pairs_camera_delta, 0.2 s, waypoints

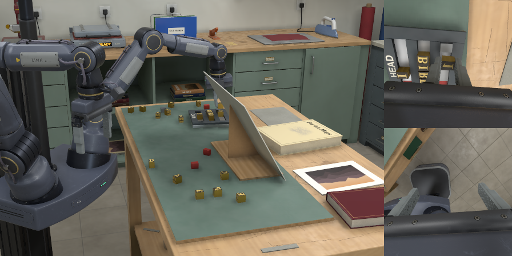R -257 33 1292, -1 93 36, -42 32 -85, 110. L 120 -107 2099, 8 93 36, 99 -12 7, 23. Base. Camera 1587, 0 -93 -36

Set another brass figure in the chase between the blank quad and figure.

R: position x=+0 y=+0 z=+0 | L: position x=+0 y=+3 z=+0 rotation rx=+0.0 ry=+0.0 rz=+0.1 grip=-23 | base forward=+0 left=+0 turn_left=+0.0
